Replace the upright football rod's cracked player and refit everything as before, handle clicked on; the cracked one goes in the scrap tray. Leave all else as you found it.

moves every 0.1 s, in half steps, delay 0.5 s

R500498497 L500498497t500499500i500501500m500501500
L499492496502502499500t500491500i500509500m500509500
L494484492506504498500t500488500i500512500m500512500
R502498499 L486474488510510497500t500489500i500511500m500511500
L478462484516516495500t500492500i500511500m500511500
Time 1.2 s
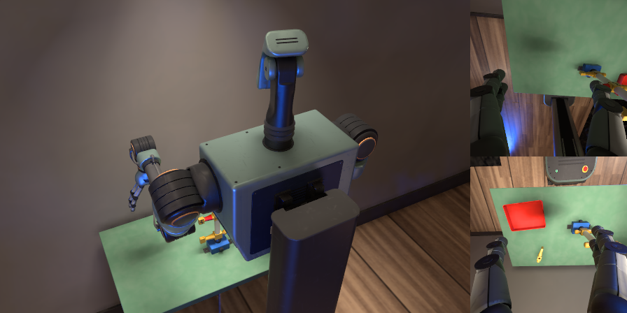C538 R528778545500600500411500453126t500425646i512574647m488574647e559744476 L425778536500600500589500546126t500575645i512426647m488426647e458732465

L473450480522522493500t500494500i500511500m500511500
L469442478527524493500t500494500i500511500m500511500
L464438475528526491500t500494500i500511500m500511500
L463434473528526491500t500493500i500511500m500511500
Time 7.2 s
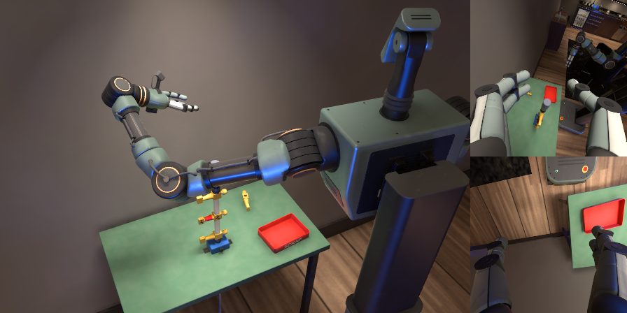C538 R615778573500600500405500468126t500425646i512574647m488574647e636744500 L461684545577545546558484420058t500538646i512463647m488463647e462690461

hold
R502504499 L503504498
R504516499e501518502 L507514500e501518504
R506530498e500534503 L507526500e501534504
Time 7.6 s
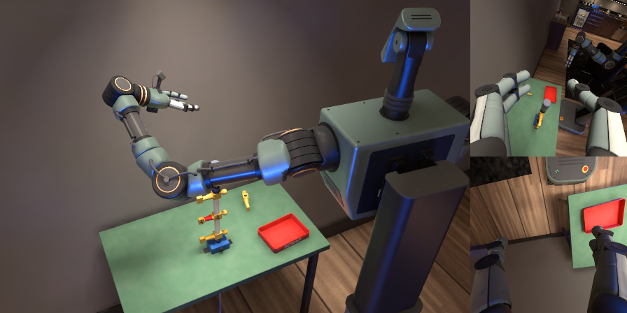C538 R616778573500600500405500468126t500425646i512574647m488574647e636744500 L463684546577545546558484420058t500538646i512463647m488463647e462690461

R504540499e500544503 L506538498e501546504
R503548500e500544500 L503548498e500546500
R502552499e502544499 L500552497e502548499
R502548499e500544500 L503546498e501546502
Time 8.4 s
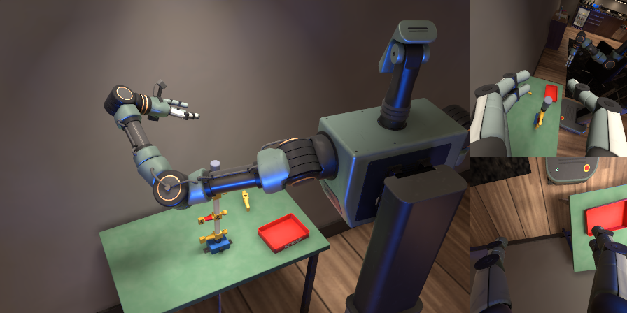C538 R615787573500600500405500468126t500425646i512574647m488574647e636752500 L462693546577545546558484420058t500538646i512463647m488463647e462698460

R503542500e500542503 L503542498e500544503
R502540499e500542503 L503538498e501544504
R502540499e497544502 L503538498e501544504
R502540499e498544501 L503540498e501546504
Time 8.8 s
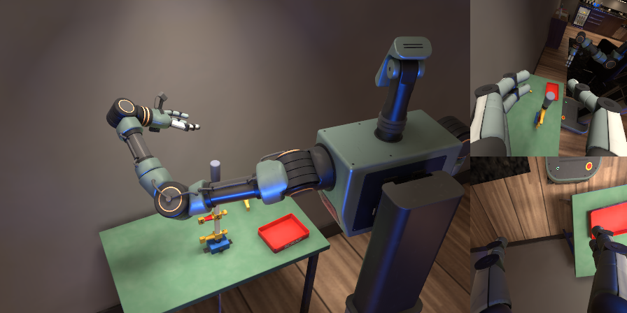C538 R615798573500600500405500468126t500425646i512574647m488574647e636764500 L462704546577545546558484420058t500538646i512463647m488463647e462710460

R502544499e498544501 L504544499e500546503
R502538499e500542503 L504538499e501544504
R503528498e496542505 L503528498e500540507
R504516499e496530505 L503514498e499528508
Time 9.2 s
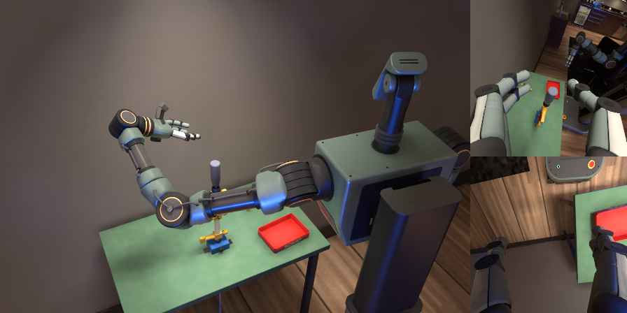C538 R615807573500600500405500468126t500425646i512574647m488574647e636773500 L462713545577545546558484420058t500538646i512463647m488463647e462719460

R503504500
hold
hold
hold
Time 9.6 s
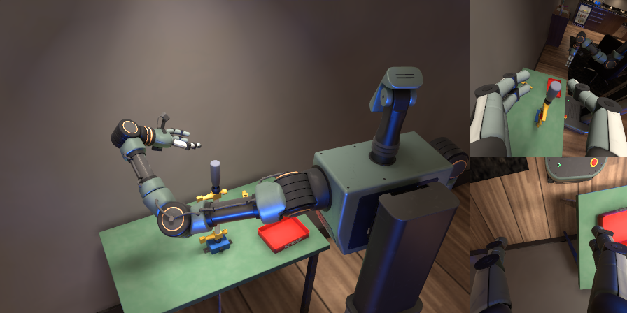C538 R615816573500600500405500468126t500425646i512574647m488574647e636782500 L462722546577545546558484420058t500538646i512463647m488463647e462728460

hold
L503504498502502499500t500502500i500498500m500498500
L504514495506506498500
L504534489509510496500
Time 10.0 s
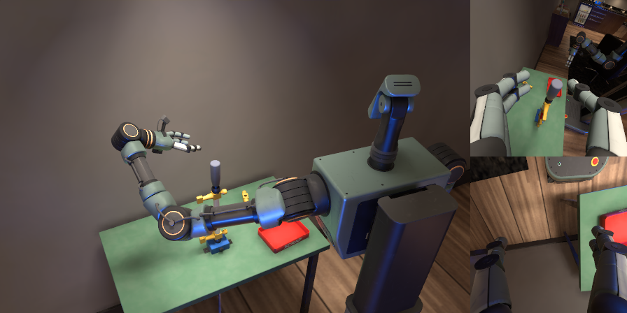C538 R615817573500600500405500468126t500425646i512574647m488574647e636783501 L462723546577545546558484420058t500538646i512463647m488463647e462729461

L506556485514514495500
L511578482518518491500
L520586483520520490500
L529578489518520491500
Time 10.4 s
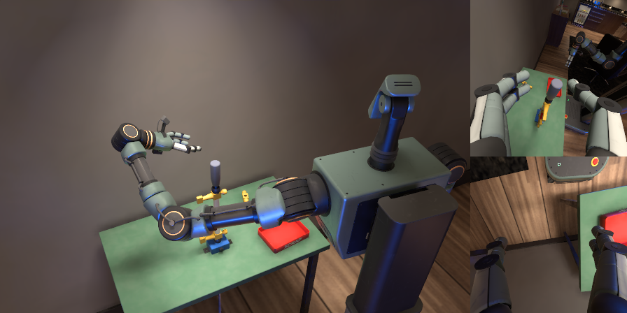C538 R615817573500600500405500468126t500425646i512574647m488574647e636783500 L462724545578543546556485418060t500539646i512462647m488462647e462730461

L535562494517516492500
L532538499512512496500
L526518501507508500500
L516506501504504499500
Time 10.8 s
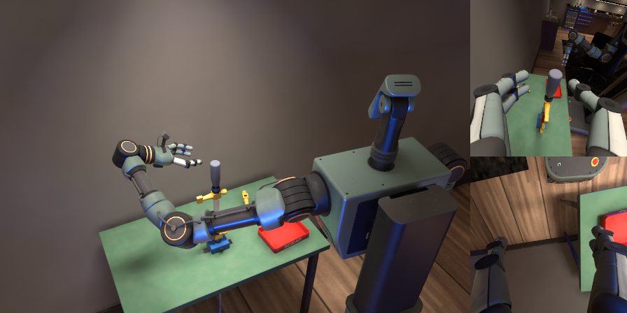C538 R615817573500600500405500468126t500425646i512574647m488574647e636783500 L464739542585533541545493411061t500540646i512461647m488461647e464736458

hold
hold
hold
L512500503t500496500i500504500m500504500
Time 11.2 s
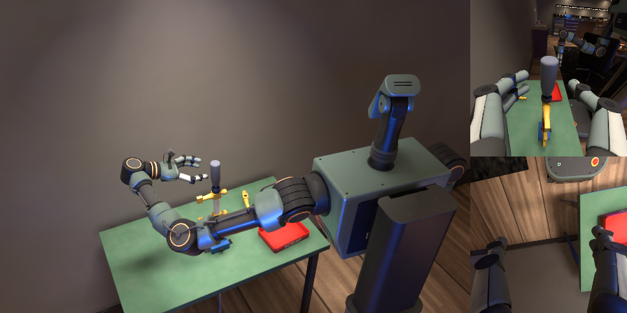C538 R615817573500600500405500468126t500425646i512574647m488574647e636783501 L470748542590526536537499407061t500540646i512461647m488461647e467742459

L523504508t500495500i500505500m500505500
L538510514t500495500i500505500m500505500
L546512515t500495500i500505500m500505500
L542512513t500495500i500505500m500505500
L532506509t500495500i500506500m500506500
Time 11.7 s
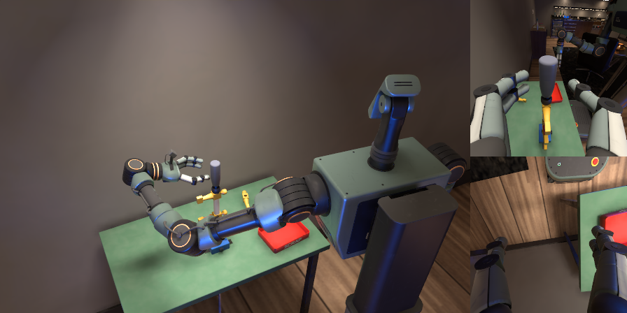C538 R615817573500600500405500468126t500425646i512574647m488574647e636783500 L471749542590526535536500407061t500540646i512461647m488461647e468743460

L518502504t500494500i500506500m500506500
Lt500494500i500506500m500506500
Lt500494500i500506500m500506500
Lt500494500i500506500m500506500
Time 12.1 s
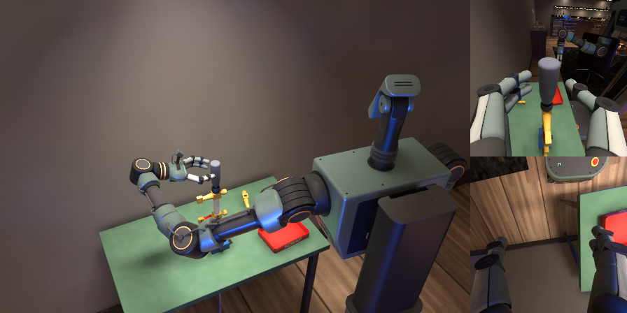C538 R615817573500600500405500468126t500425646i512574647m488574647e636783500 L478751545590526535536500407049t500534646i512467647m488467647e470746459

Lt500497500i500501500m500501500
Lt500484494i500512496m500512496
Lt500470485i500524490m500524490
Lt500460477i500533485m500533485
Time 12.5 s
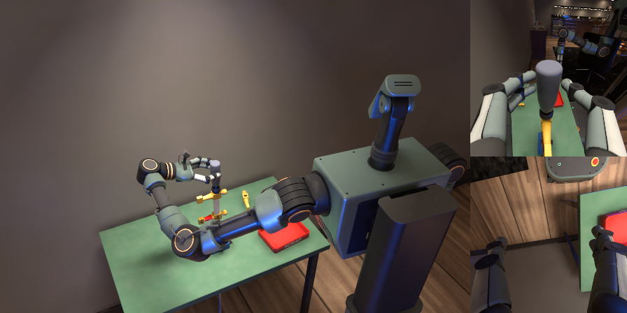C538 R615817573500600500405500468126t500425646i512574647m488574647e636783500 L481752546590526535536500407035t500527646i512474647m488474647e470747459

L502496499
L500488500m500533485
L500480500
L502472499
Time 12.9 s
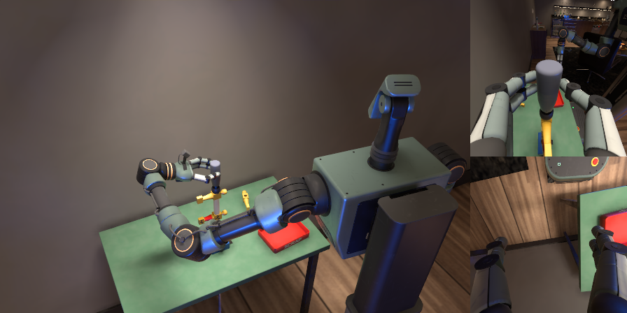C538 R615817573500600500405500468126t500425646i512574647m488574647e636783500 L481752546590526535536500407029t500523645i512477647m488476647e470747459

L500466497
L502454499
L502438499
L502420499
L500412497
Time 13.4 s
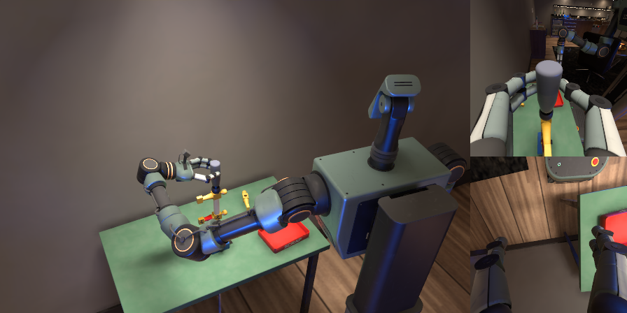C538 R615817573500600500405500468126t500425646i512574647m488574647e636783500 L481751546590526535536500407028t500522645i512477646m488477646e470747459

L498430497500498500500
L489460496500494500500
L466496491500490500500
L442528486500488500500
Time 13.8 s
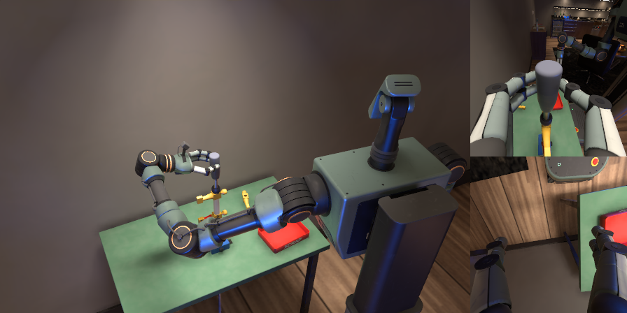C538 R615817573500600500405500468126t500425646i512574647m488574647e636783500 L481740546590526535536500407028t500522645i512477646m488477646e467742459

L426552485500486500500
L421566484500486500500
L423578480500486500500
L432584478500486500500
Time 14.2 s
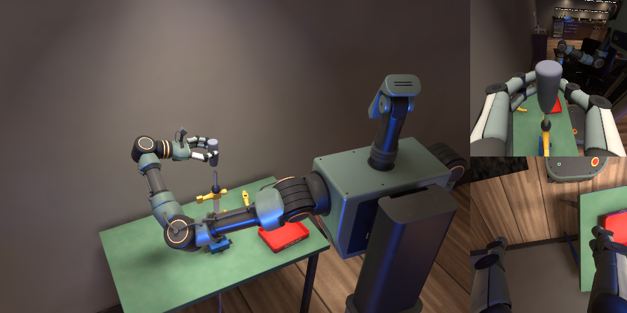C538 R615817573500600500405500468126t500425646i512574647m488574647e636783500 L478728546589526537539500408028t500522645i512477646m488477646e465736458

L441590477501484502500
L449592475501482502500
L460600473498482501500
L469604471498482501500
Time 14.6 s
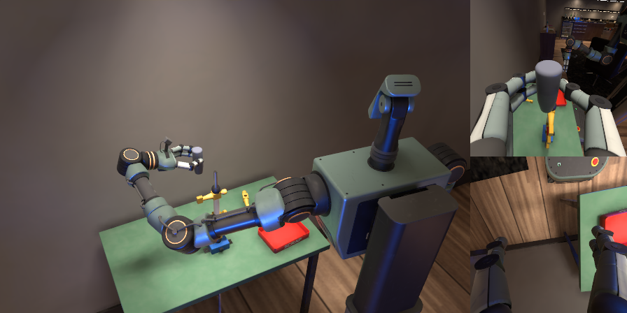C538 R615817573500600500405500468126t500425646i512574647m488574647e636783500 L462740543585526546548500412028t500522645i512477646m488477646e465737457

L480606470498482501500
L493604468500482500500
L507608465500482500500
L517604462500482503500
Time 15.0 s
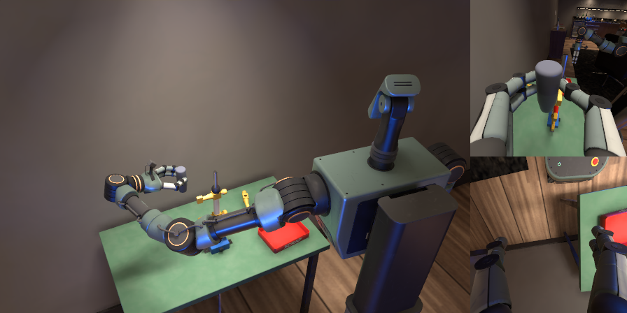C538 R615817573500600500405500468126t500425646i512574647m488574647e636783500 L449760539579525556558500418028t500522645i512477646m488477646e467741457

L529600459500480503500
L541598455500480500500
L551590455500480500500
L558586454500480500500
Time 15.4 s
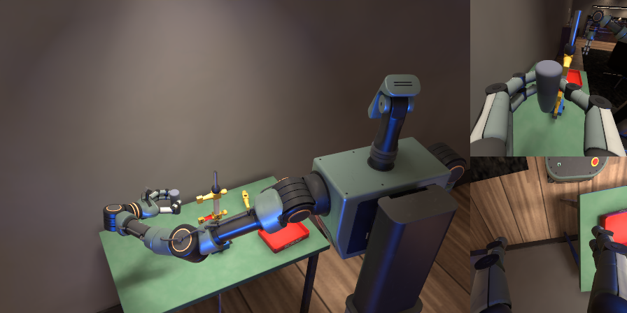C538 R615817573500600500405500468126t500425646i512574647m488574647e636783500 L445780533572525564567499425028t500522645i512477646m488477646e469745456

L566582451498482501500
L571574452500482500500
L570570453500482500500
L562562459500482500500
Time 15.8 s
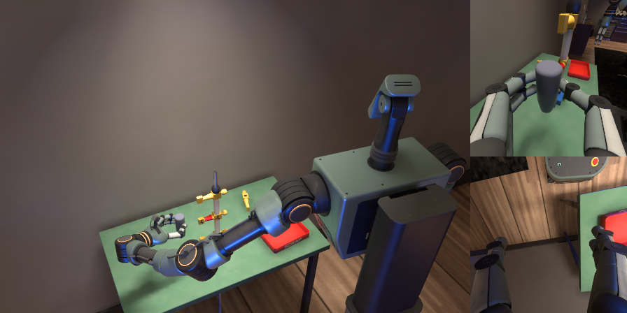C538 R615817573500600500405500468126t500425646i512574647m488574647e636783501 L451804524561525575577500437028t500522645i512477646m488477646e477753442

L543548471500486500500
L524532485500492500500
L509516496
hold
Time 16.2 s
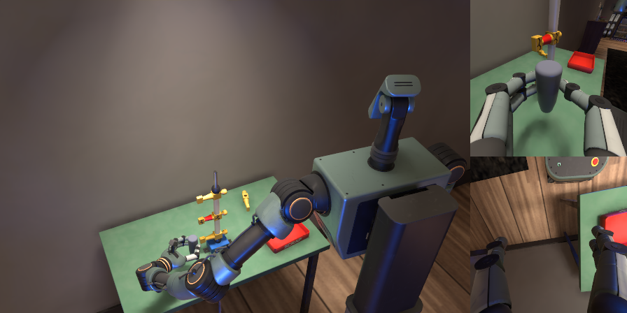C538 R615817573500600500405500468126t500425646i512574647m488574647e636783501 L463820516552526582585500447028t500522645i512477646m488477646e483755431

L502498499498500501500
hold
hold
L502496499
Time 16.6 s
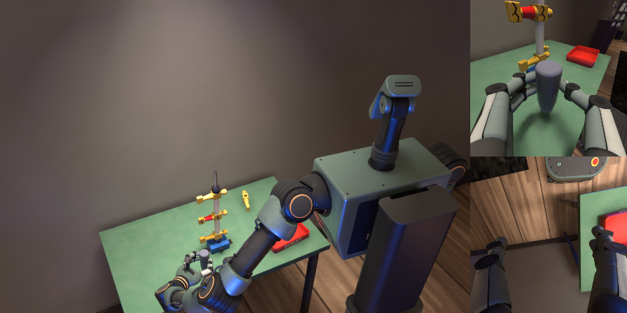C538 R615817573500600500405500468126t500425646i512574647m488574647e636783501 L472831510543525587590500456028t500522645i512477646m488477646e491760425

hold
L500496500
hold
L500496500
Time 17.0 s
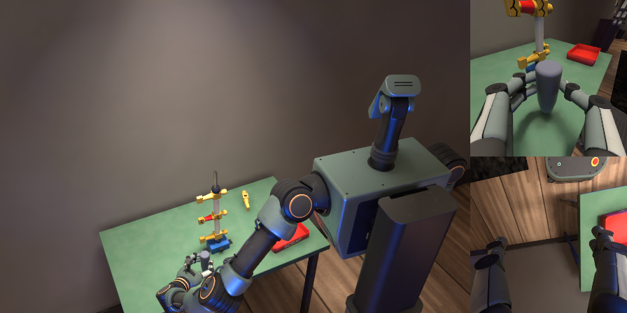C538 R615817573500600500405500468126t500425646i512574647m488574647e636783501 L472831510543526587590500456028t500522645i512477646m488477646e491759425

L502496499
hold
hold
L503508500501500502500
L503518500
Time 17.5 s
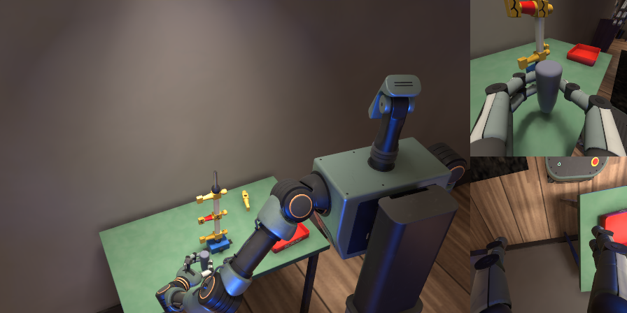C538 R615817573500600500405500468126t500425646i512574647m488574647e636783501 L471831510543526586590500456028t500522645i512477646m488477646e491759425

L506526501
L506528501
L503522500
L502516499
L502506499498500501500
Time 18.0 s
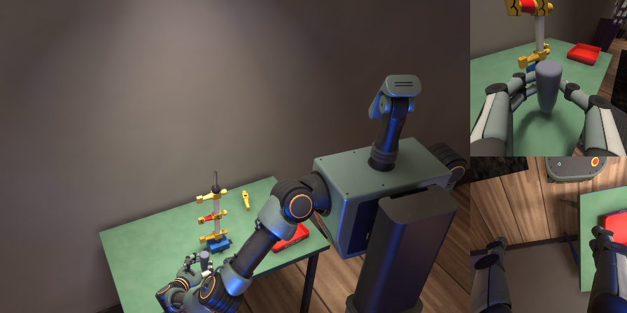C538 R615817573500600500405500468126t500425646i512574647m488574647e636783501 L472832510543526587590500456028t500522645i512477646m488477646e491760425

hold
L503498498
hold
Lt500470485i500525490m500526490
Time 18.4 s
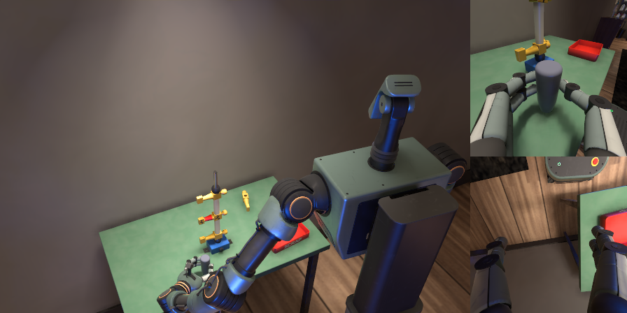C538 R615817573500600500405500468126t500425646i512574647m488574647e636783501 L472838510543526587590500456028t500522645i512477646m488477646e494765431

Lt500489497i500509498m500509498
L502498499500498500500t500501500i500499500m500499500
Lt500502500i500498500m500498500
L500496497500500500500t500502500i500497500m500497500
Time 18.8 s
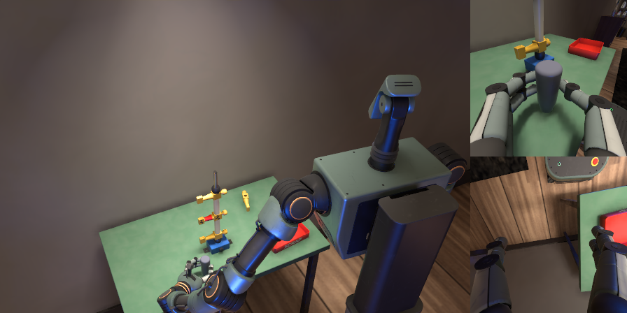C538 R615817573500600500405500468126t500425646i512574647m488574647e636783501 L472839510543527586590500456028t500522645i512477646m488477646e494765431

L497490490t500503500i500496500m500496500
L491482482t500507500i500495500m500495500
L481470467498504504500t500506500
L467456459495508506500
L453442473487514510500
L440432497482520513500
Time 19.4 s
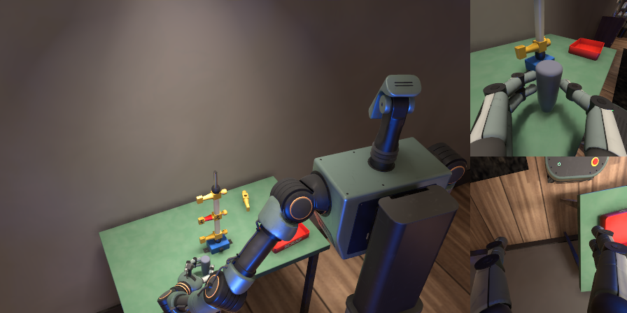C538 R615817573500600500405500468126t500425646i512574647m488574647e636783501 L472838510542527587590500456035t500526645i512474647m488473647e493764430

L435422520482524516500
L439420538483524518500
L444418552483524518500
L451416559485522516500
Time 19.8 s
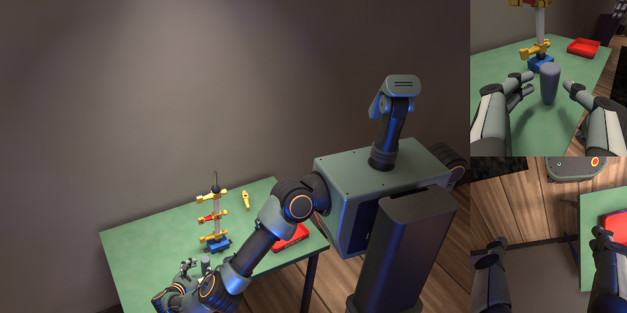C538 R615817573500600500405500468126t500425646i512574647m488574647e636783501 L466832503545531584588501453045t500532645i512470647m488469647e487755425

L458414564485518516500
L466414568485516516500
L475416571486514515500
L482416570486512515500
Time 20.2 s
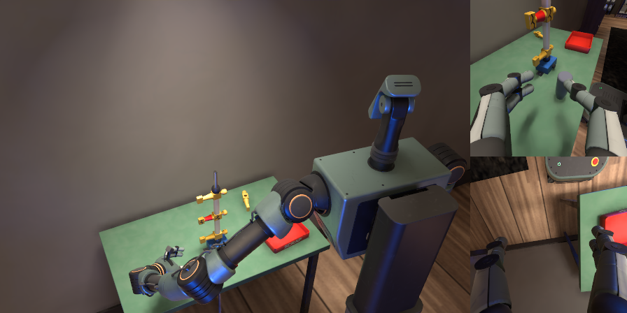C538 R615817573500600500405500468126t500425646i512574647m488574647e636783501 L453817508553547571579504438046t500532645i512469647m488469647e474743430

L492412573486510518500
L502416570486508518500
L517414570486508518500
L533416565483506518500
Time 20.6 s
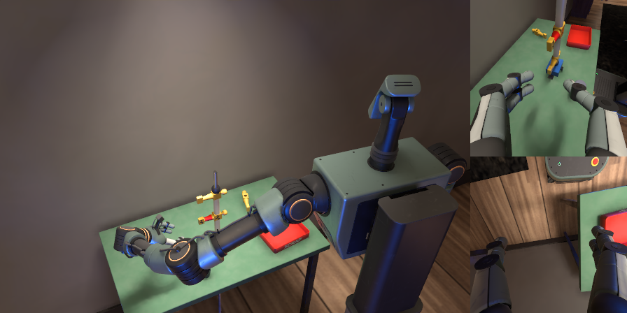C538 R615817573500600500405500468126t500425646i512574647m488574647e636783501 L444800522556560557569504428046t500532645i512469647m488469647e468738440

L557424553482502519500
L575438537482496519500
L594456512483494518500
L603478491485494516500
